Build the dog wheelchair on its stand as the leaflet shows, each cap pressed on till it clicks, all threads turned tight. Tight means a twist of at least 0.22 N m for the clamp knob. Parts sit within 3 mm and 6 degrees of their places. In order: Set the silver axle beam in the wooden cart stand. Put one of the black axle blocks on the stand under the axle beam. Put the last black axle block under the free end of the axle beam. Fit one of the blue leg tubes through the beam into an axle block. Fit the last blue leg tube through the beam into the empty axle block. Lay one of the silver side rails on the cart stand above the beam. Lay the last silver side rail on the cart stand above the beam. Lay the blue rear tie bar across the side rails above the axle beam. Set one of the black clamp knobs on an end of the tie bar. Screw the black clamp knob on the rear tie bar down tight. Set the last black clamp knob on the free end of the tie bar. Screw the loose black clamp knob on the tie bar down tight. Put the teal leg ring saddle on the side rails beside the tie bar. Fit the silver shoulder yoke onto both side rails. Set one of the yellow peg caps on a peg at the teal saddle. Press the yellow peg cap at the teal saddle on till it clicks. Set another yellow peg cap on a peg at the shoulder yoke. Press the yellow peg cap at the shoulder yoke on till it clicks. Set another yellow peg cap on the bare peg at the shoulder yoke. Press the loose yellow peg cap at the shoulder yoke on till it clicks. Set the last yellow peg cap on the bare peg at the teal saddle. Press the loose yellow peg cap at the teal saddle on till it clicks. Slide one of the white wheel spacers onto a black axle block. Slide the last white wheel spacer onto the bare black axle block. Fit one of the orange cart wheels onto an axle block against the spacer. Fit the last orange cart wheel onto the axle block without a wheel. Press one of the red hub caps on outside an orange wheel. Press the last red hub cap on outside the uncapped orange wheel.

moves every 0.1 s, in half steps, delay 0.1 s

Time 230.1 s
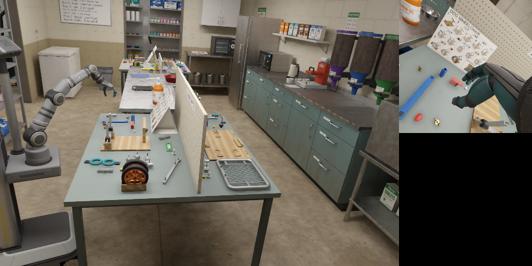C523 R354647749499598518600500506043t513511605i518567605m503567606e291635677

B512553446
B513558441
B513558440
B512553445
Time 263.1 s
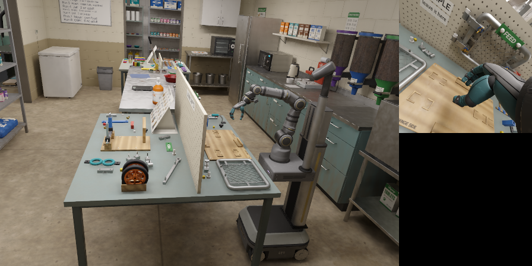C523 R572650683501598483400500494037t513514605i518564605m503564606e673624705

B507474507
B505480506
B504485504
B503490503
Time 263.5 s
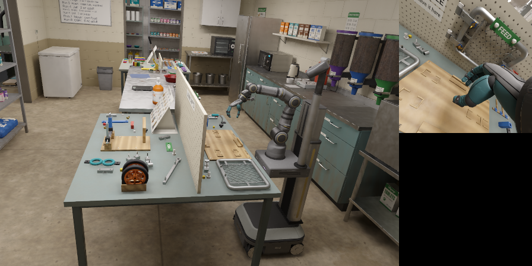C523 R568650691502598483400500491037t513514605i518564605m503564606e668624716

hold
hold
hold
hold
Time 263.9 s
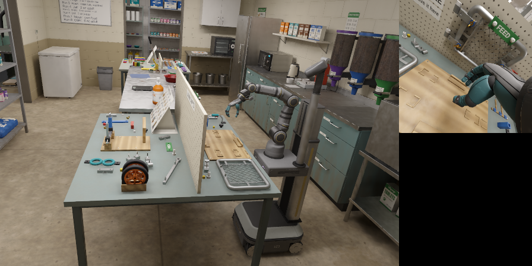C523 R567650693502598483400500491037t513514605i518564605m503564606e667624719

hold
R491506521i500501500
R482514544
R468524580
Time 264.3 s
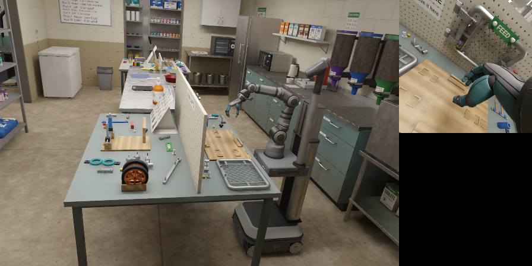C523 R567651694502599483400500491037t513514605i518564605m503564606e667624719

R458532606
R451538627
R448542636
R446544641
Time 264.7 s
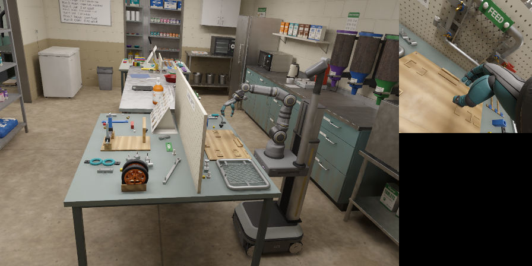C523 R559657714502598482400500491037t513514605i518565605m503564606e661623719

R447544643
R447544643
R447544643
R446544641
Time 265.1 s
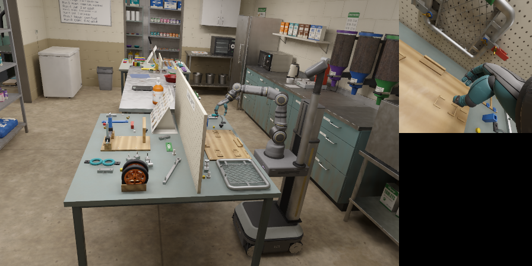C523 R551663734502598482400500491037t513514605i518565605m503564606e651623720

R447544643
R446544641
R446544641
R446546641
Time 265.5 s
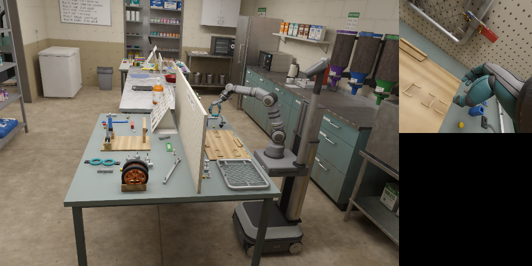C523 R542670757502598482400500491037t513514605i518565605m503564606e633627725

R447544639
R453540626
R459534606
R471524577501502502500
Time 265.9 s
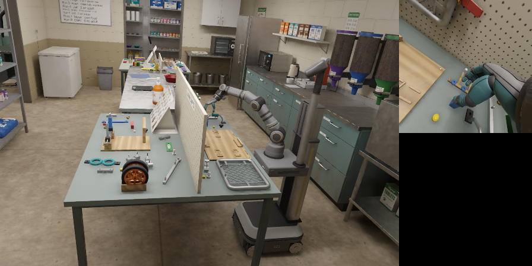C523 R533678782502598482400501491037t513514605i518565605m503564606e614644742

R481516549
R491508525
hold
hold
